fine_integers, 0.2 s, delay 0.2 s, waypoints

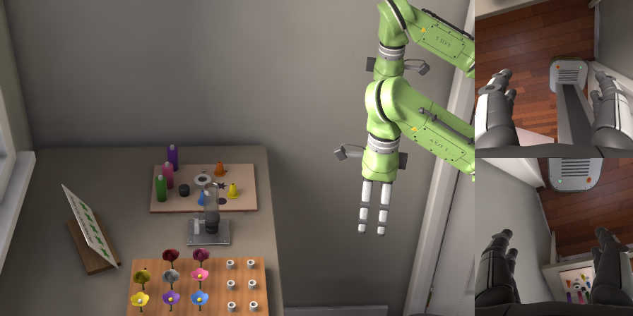R 341 -185 207, 0 0 -100, 0 100 0, 126, tips 18 -74 147, 18 74 147, -18 74 147, -18 -74 147. L 346 176 207, 0 0 -100, 0 -100 0, 126, tips 18 74 147, 18 -74 147, -18 -74 147, -18 74 147. Base. Camera 404 1320 1168, 15 -78 -60, -98 -20 0
34119,-18527,20747,0,-31411,0,12610,1842,-7381,14669,1842,7362,14674,-1842,7362,14674,-1842,-7362,14675,34582,17642,20724,-31415,-1,8,12610,1842,7401,14657,1842,-7409,14653,-1842,-7409,14653,-1842,7409,14653,0,0,0

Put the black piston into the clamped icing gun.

33923,-18566,20747,0,-31411,0,12610,1842,-7381,14669,1842,7362,14674,-1842,7362,14674,-1842,-7362,14675,34386,17603,20724,-31415,-1,8,12610,1842,7401,14657,1842,-7409,14653,-1842,-7409,14653,-1842,7409,14653,937,58,139
